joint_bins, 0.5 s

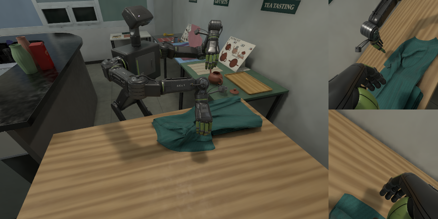R joints 93 12 -95 68 58 -92 98, 624 -93 941, -1 1 -100, 74 -67 -1, 45, tips 15 17 124, 21 77 125, 4 77 125, -12 78 122, -28 80 109. L joints 75 51 -31 106 98 -101 -6, 427 225 1124, 1 1 -100, -51 86 0, 55, tips 15 -12 124, 21 -82 125, 4 -82 125, -12 -83 122, -28 -85 109. Torso joints 383. Base. Camera 841 -605 1488, -54 56 -63, 73 68 -3

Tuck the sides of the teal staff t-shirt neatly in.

114 108 126 84 119 147 115 121 128 128 128 128 128 128 128 128 128 128 128 128 128 128 128 128 128 128 128 128 128 128 147 128 128 128 128 128 128 128 128 128 128 128 128 128 128 128 128 128 128 128
